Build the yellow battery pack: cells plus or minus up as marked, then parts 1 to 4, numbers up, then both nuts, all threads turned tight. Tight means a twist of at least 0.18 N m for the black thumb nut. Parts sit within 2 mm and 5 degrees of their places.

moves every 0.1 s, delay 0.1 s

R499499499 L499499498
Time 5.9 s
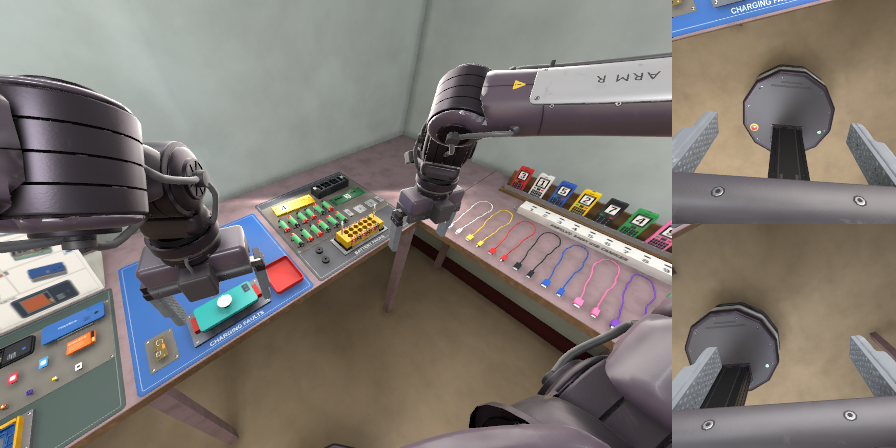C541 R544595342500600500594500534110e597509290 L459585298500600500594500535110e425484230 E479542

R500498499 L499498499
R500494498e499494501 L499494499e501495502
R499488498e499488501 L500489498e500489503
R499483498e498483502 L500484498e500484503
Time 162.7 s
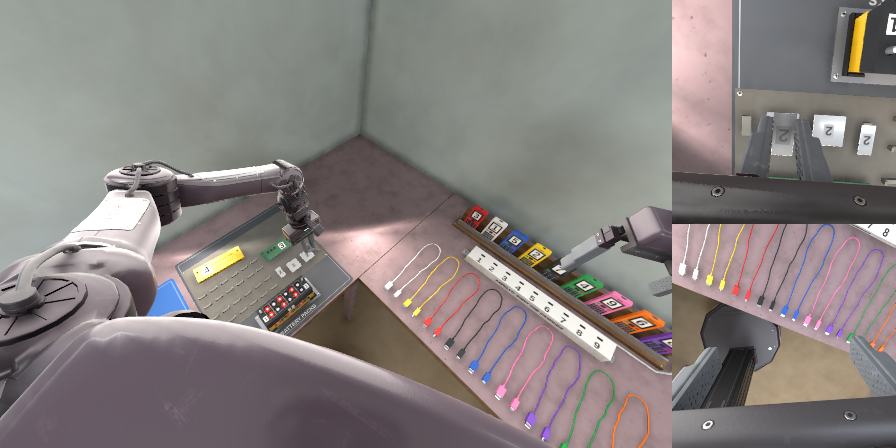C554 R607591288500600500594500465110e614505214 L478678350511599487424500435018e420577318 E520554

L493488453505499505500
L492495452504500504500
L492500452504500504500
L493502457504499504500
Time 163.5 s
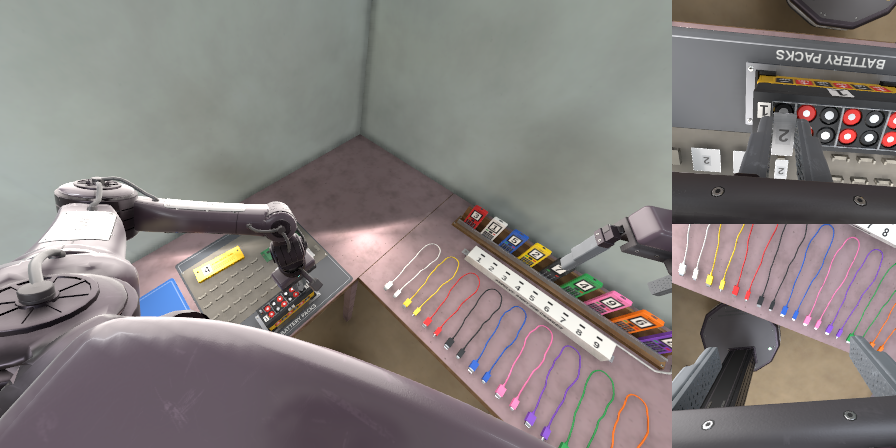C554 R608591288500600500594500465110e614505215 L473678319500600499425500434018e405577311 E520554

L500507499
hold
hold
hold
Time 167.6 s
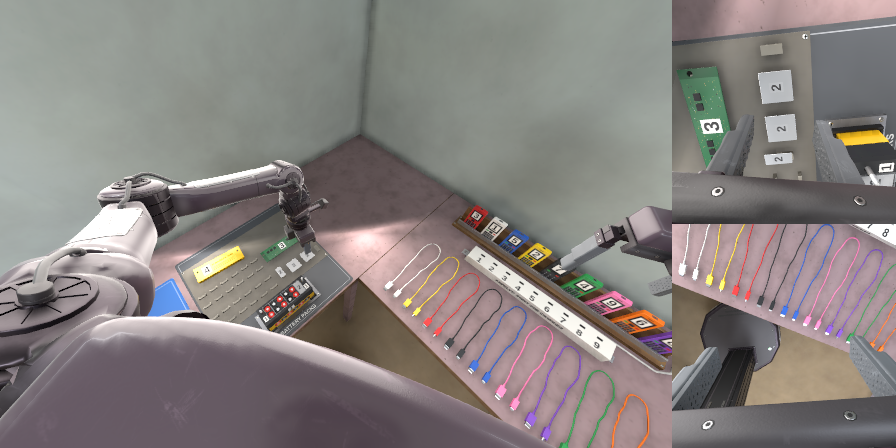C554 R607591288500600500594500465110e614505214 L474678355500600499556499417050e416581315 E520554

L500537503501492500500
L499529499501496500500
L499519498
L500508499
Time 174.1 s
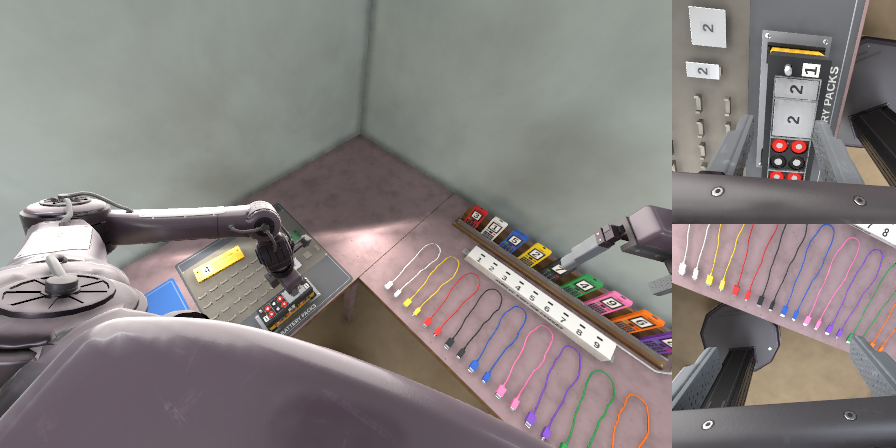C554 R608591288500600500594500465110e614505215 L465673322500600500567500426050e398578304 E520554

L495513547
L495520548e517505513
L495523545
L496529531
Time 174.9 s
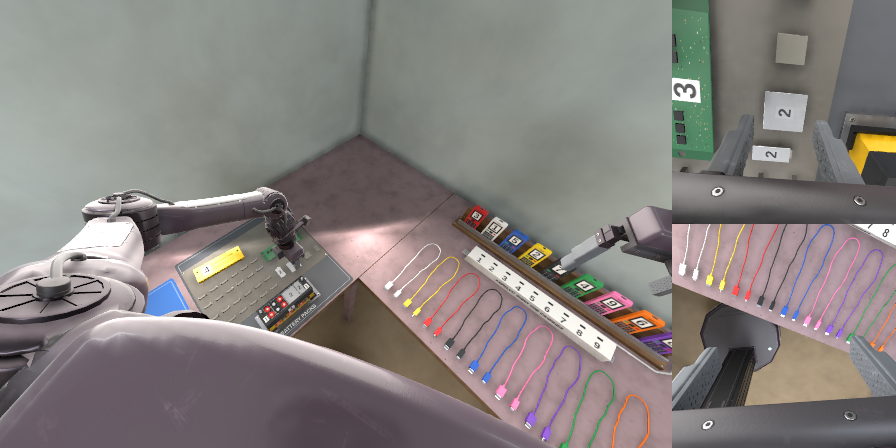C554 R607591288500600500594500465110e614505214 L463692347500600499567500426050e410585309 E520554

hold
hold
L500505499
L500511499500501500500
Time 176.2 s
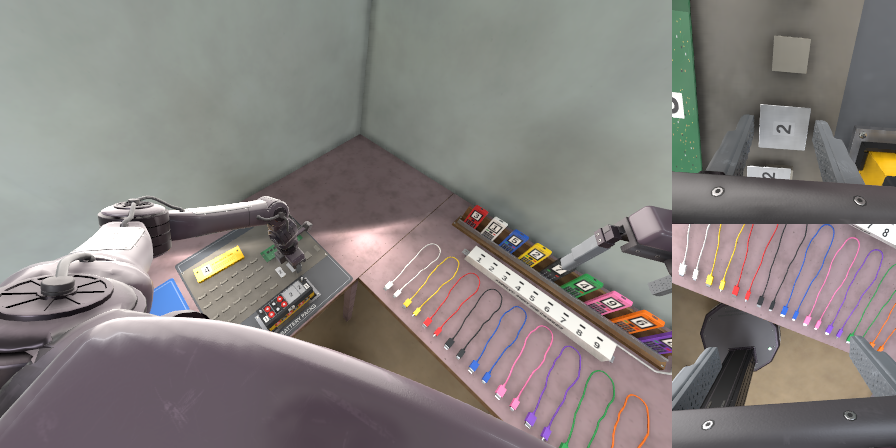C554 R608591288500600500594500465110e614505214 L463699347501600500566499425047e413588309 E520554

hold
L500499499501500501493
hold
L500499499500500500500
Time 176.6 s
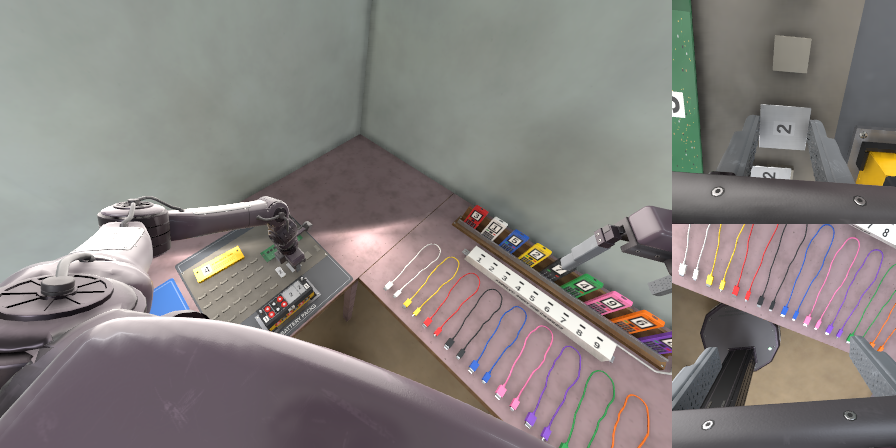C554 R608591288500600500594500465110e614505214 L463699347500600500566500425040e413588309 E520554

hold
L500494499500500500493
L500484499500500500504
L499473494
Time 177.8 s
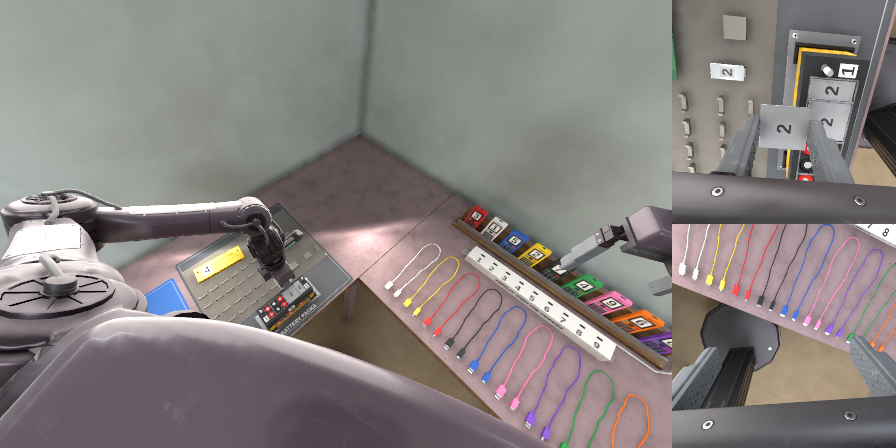C554 R608591288500600500594500465110e614505215 L459676320500600500566500425040e395575301 E520554

L496506465
L497510477
L498512490
L499510498
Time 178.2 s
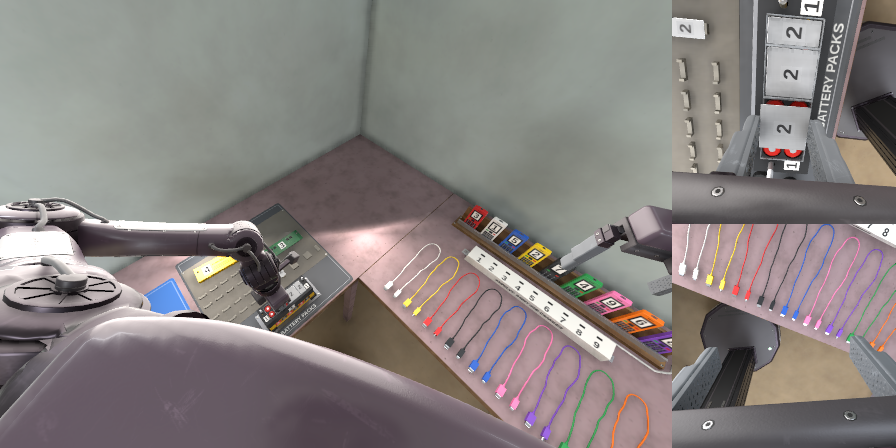C554 R608591288500600500594500465110e614505215 L458679307500600500566500425040e392575298 E520554

hold
hold
hold
L500501499
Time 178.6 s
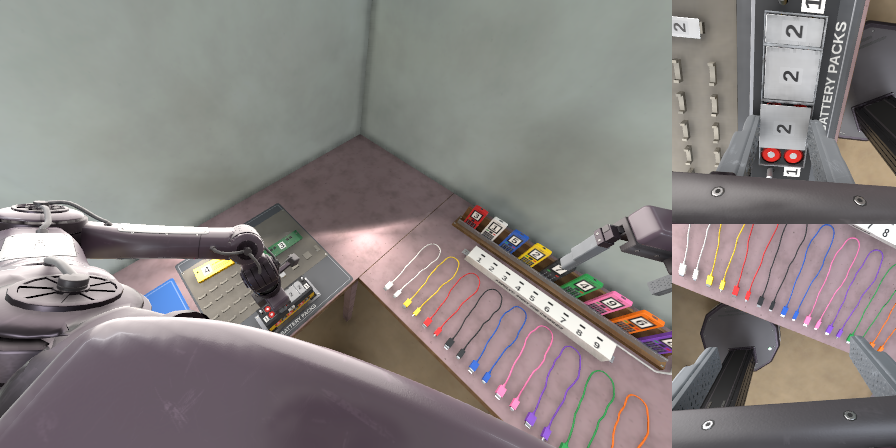C554 R608591288500600500594500465110e614505215 L458681307500600500566500425040e392576297 E520554

L500502498
hold
L500500499
hold
hold
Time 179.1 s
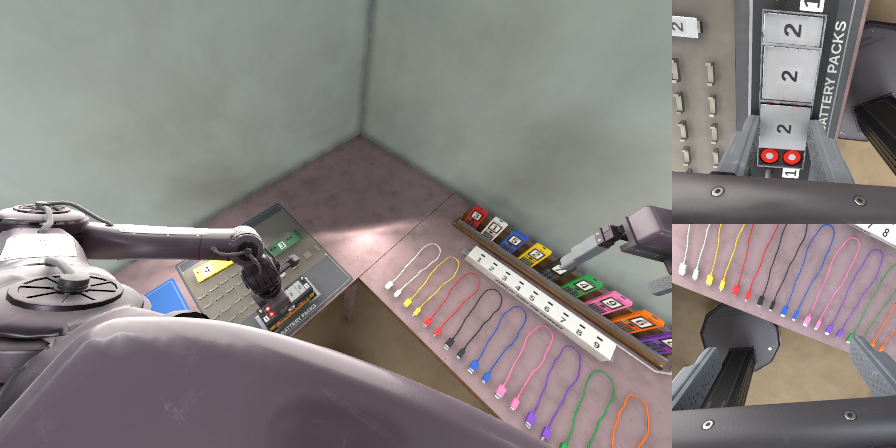C554 R608591288500600500594500465110e614505215 L458682307500600500566500425040e392576297 E520554

L500500499500500500510
hold
hold
hold
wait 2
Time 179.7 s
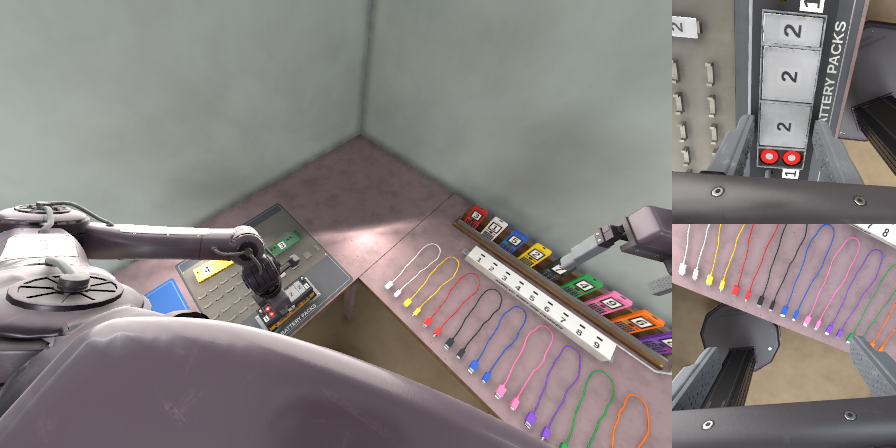C554 R608591288500600500594500465110e614505215 L458682307500600500566500425050e392576297 E520554

hold
L499499499
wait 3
L500489501
L499480505
L495486521
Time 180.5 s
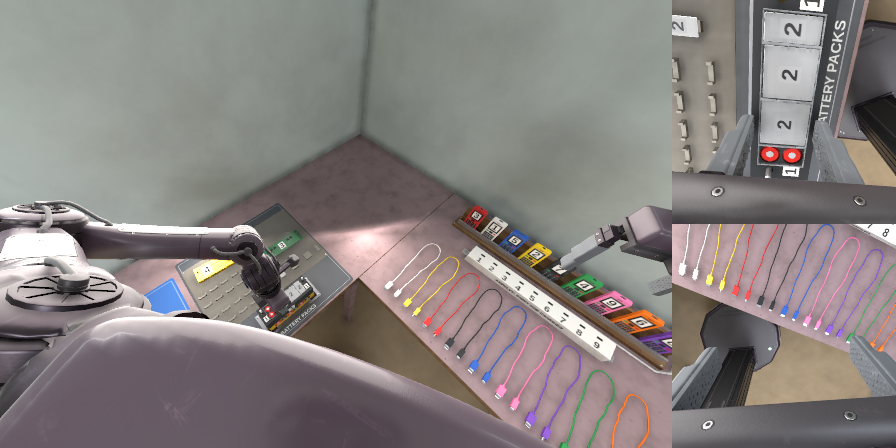C554 R608591288500600500594500465110e614505215 L458680307500600500566500425050e392575297 E520554

L492497537
L490505546500499500500
L490510548
L491513545
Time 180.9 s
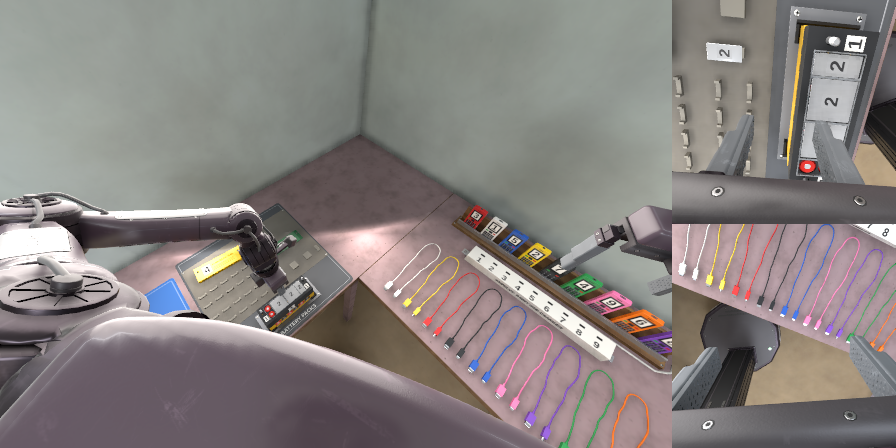C554 R608591288500600500594500465110e614505215 L455678322500600500567500426050e393574299 E520554

L492516540
L494524526
L497530512e515513508
L499526503
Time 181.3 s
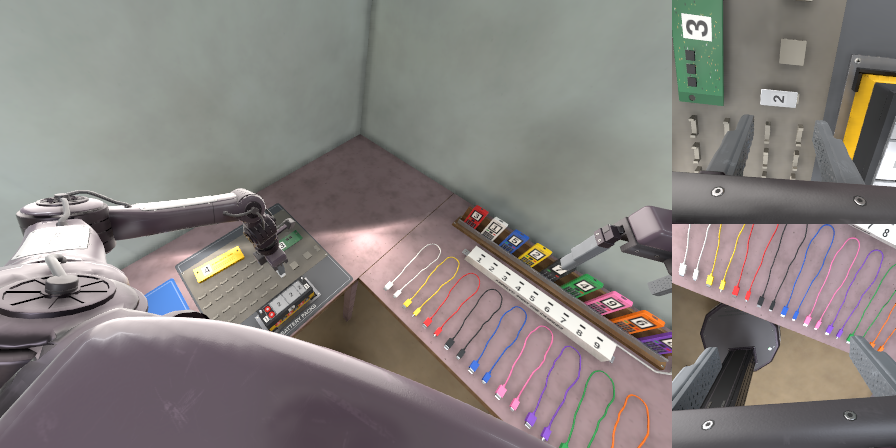C554 R608591288500600500594500465110e614505214 L452688339500600499567500426050e400580303 E520554

L500516501
L500507499
L499502498
hold
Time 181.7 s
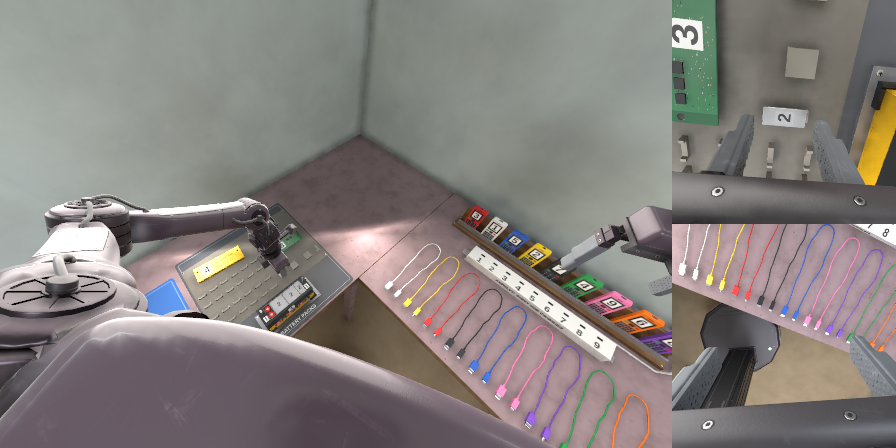C554 R608591288500600500594500465110e614505214 L452694340500600500567500426050e402582304 E520554

hold
L500505499
L500511500
L501512499500501500500
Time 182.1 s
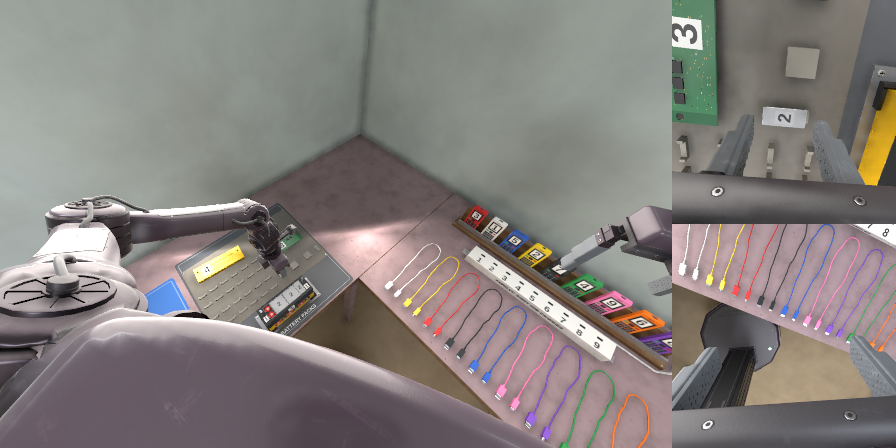C554 R608591288500600500594500465110e614505215 L452696340500600500567500426050e403583304 E520554

L500509500
L500505500
hold
hold
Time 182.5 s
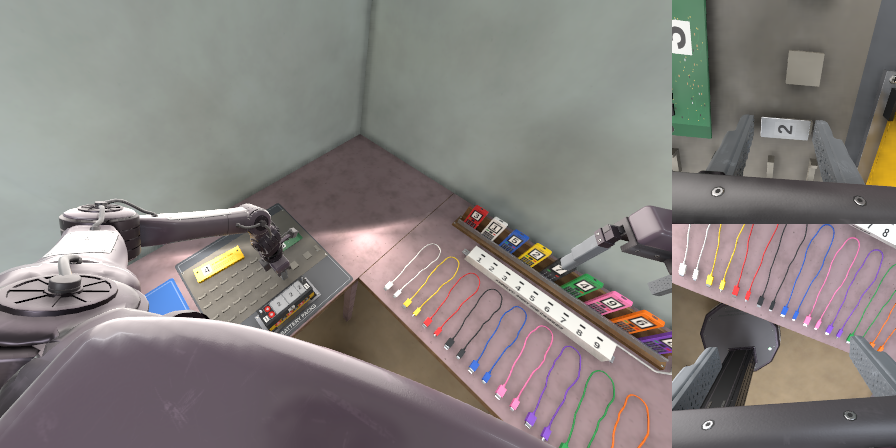C554 R608591288500600500594500465110e614505214 L452699340500600500566500425050e404585304 E520554

hold
L500499499500500500493
hold
L500499499
L499499499500500500493
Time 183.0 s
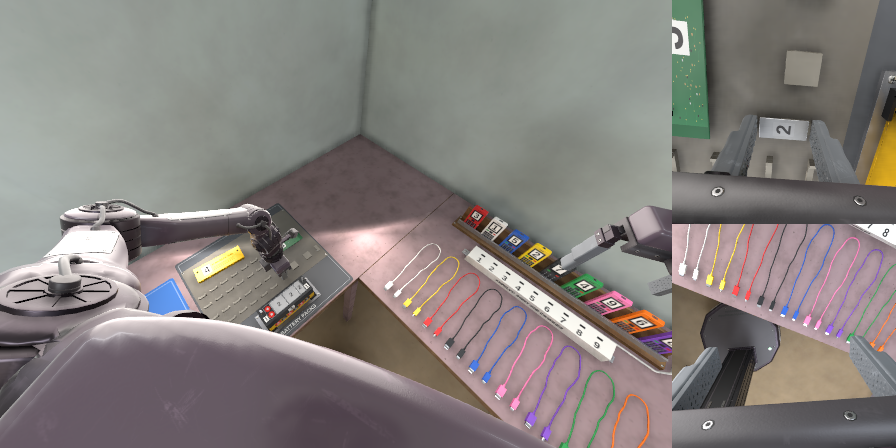C554 R608591288500600500594500465110e614505215 L452699340500600500566500425043e404585304 E520554

L499499500
L498499501501500500493
hold
hold
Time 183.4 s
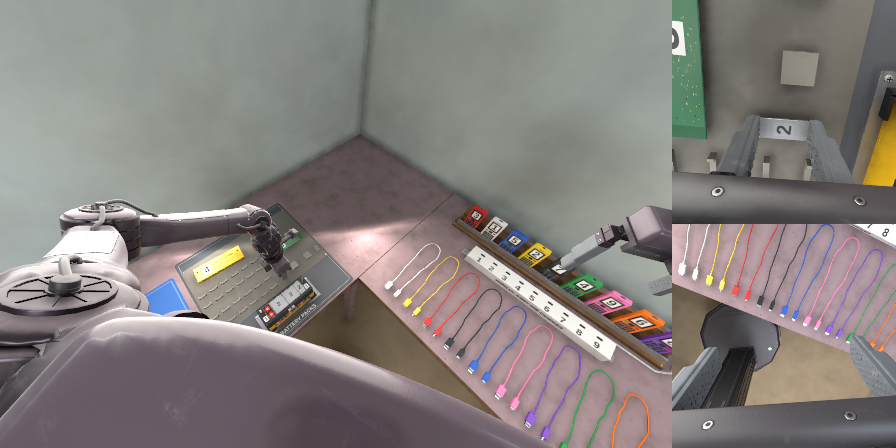C554 R608591288500600500594500465110e614505215 L452699340500600500566500425040e404585304 E520554

L498493501
L498482501
L498470495
L499461484
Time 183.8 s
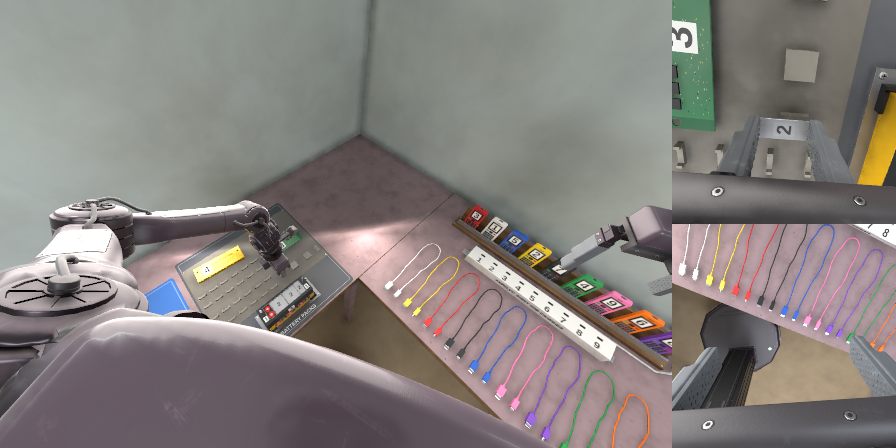C554 R608591288500600500594500465110e614505214 L452694340500600500566500425040e402583304 E520554

L500457475
L500459469
L500468462
L500483453
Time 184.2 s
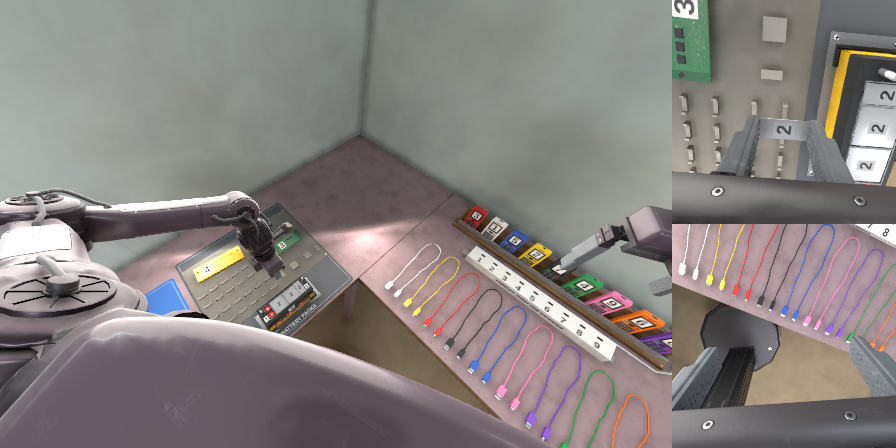C554 R608591288500600500594500465110e614505215 L452677329500600501566501425040e393574300 E520554

L500494449
L500498449
L500503458
L500511471
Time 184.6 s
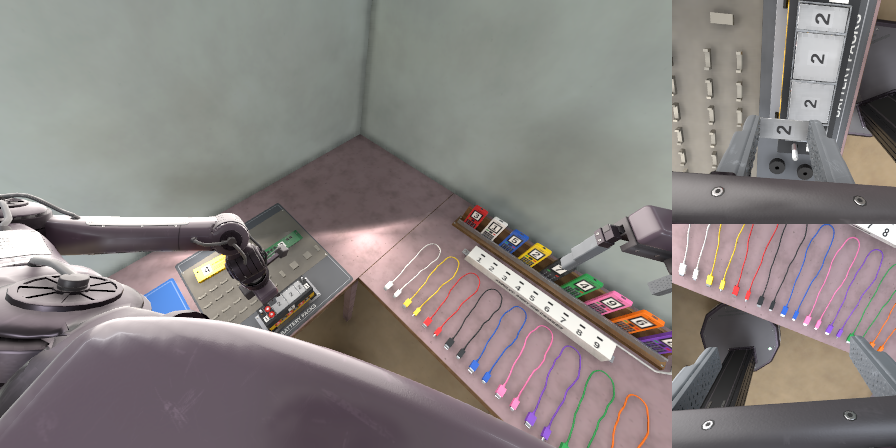C554 R608591288500600500594500465110e614505215 L452674308500600500566500425040e387569294 E520554

L500516484
L500516494
L499511498
L500504499
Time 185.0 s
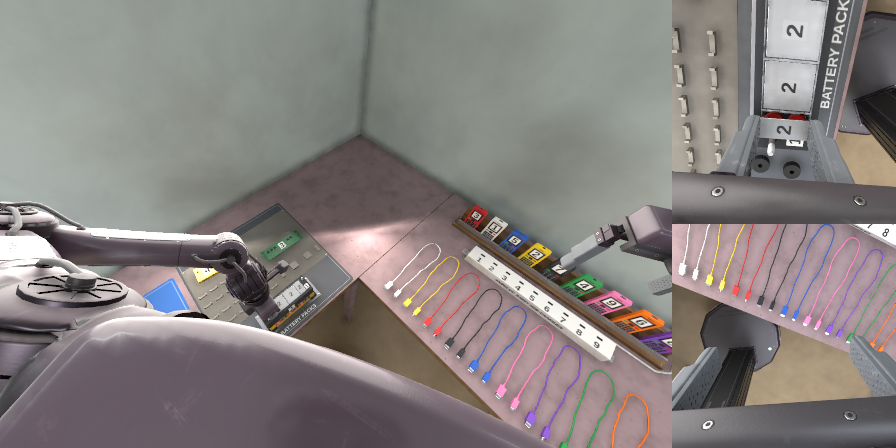C554 R608591288500600500594500465110e614505215 L452680302500600500566500425040e387571293 E520554

hold
hold
hold
L500501499
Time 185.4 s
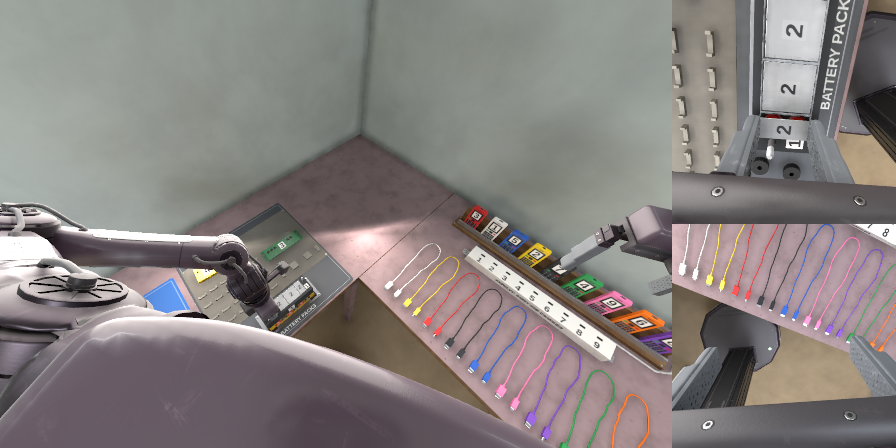C554 R608591288500600500594500465110e614505215 L452681302500600500566500425040e387572293 E520554

L500503499e502500504
hold
hold
hold
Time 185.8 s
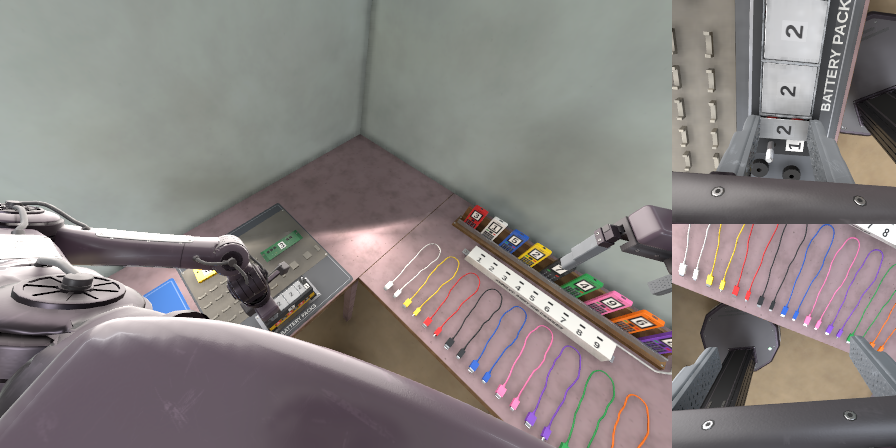C554 R608591288500600500594500465110e614505215 L452682302500600500566500425040e388571294 E520554

L500499499500500500510
hold
L500500499
hold
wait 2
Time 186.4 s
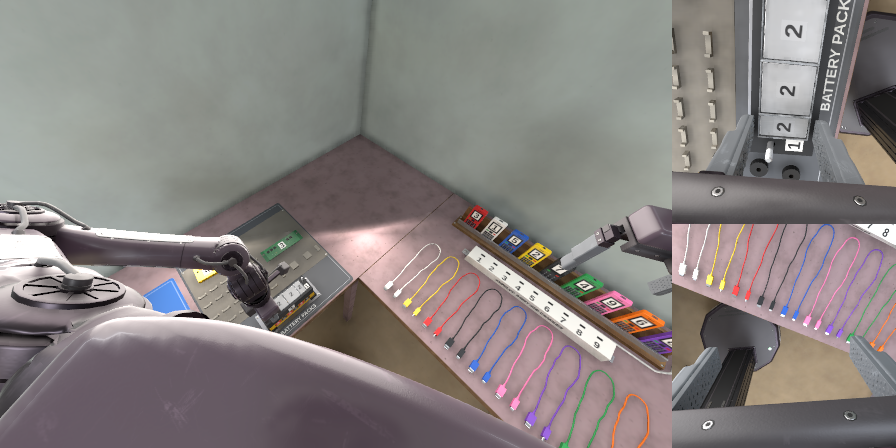C554 R608591288500600500594500465110e614505215 L452682302500600500566500425050e388571294 E520554

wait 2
L499489500500500500509
L499480504
L499484520
L498493537
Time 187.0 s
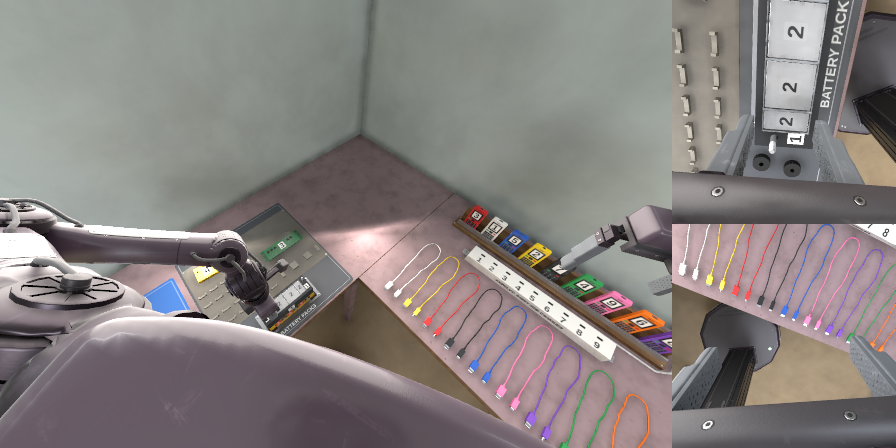C554 R608591288500600500594500465110e614505215 L452677303500600500566500425050e387569293 E520554

L498499546
L498503548
L498505548
L498505547
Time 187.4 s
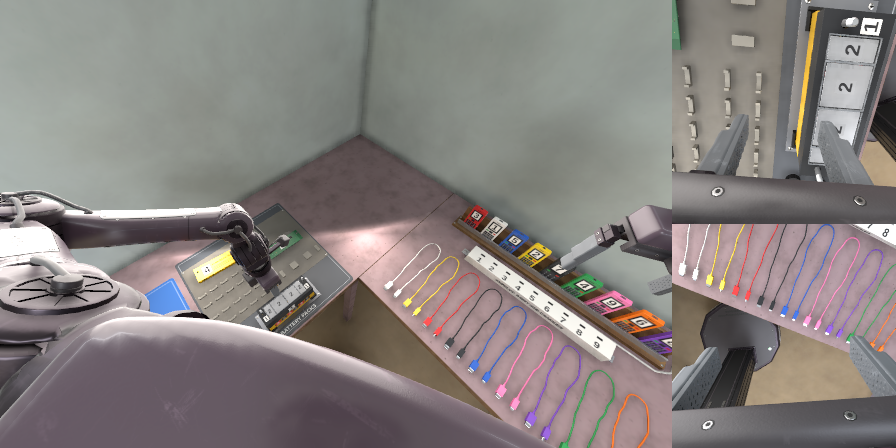C554 R608591288500600500594500465110e614505215 L451677324500600500566500425059e392572298 E520554

L498505546
L498505547
L498504548501501500500
L498505547e525507520
